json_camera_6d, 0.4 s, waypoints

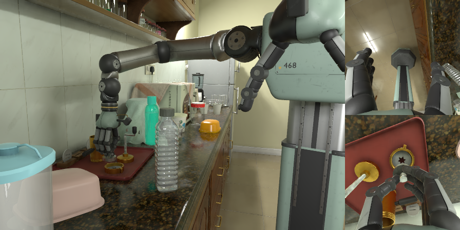R -234 131 928, -4 99 10, -41 7 -91, 11, tips 0 -14 144, 23 9 145, 0 16 147, -23 10 145. L 174 -13 347, -1 99 16, -79 -10 61, 126, tips 0 76 145, 23 -74 147, 0 -74 147, -23 -74 147. Base. Camera 1191, 1 -99 -16
{"right": {"position": [-0.234, 0.131, 0.928], "rotation": [0.913, 0.073, -0.401, -0.405, 0.075, -0.911], "gripper": 0.011, "thumb": [0.000, -0.014, 0.144], "index": [0.023, 0.009, 0.145], "middle": [0.000, 0.016, 0.147], "ring": [-0.023, 0.010, 0.145]}, "left": {"position": [0.174, -0.013, 0.347], "rotation": [-0.614, 0.118, -0.780, -0.789, -0.102, 0.606], "gripper": 0.126, "thumb": [0.000, 0.076, 0.145], "index": [0.023, -0.074, 0.147], "middle": [0.000, -0.074, 0.147], "ring": [-0.023, -0.074, 0.147]}, "base": [0.000, 0.000, 0.000]}

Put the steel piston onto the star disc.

{"right": {"position": [-0.222, 0.137, 0.921], "rotation": [0.913, 0.073, -0.401, -0.406, 0.074, -0.911], "gripper": 0.000, "thumb": [0.000, -0.009, 0.143], "index": [0.023, 0.009, 0.145], "middle": [0.000, 0.008, 0.145], "ring": [-0.023, 0.010, 0.145]}, "left": {"position": [0.173, -0.013, 0.347], "rotation": [-0.614, 0.118, -0.780, -0.789, -0.103, 0.605], "gripper": 0.126, "thumb": [0.000, 0.076, 0.145], "index": [0.023, -0.074, 0.147], "middle": [0.000, -0.074, 0.147], "ring": [-0.023, -0.074, 0.147]}, "base": [0.000, 0.000, 0.000]}
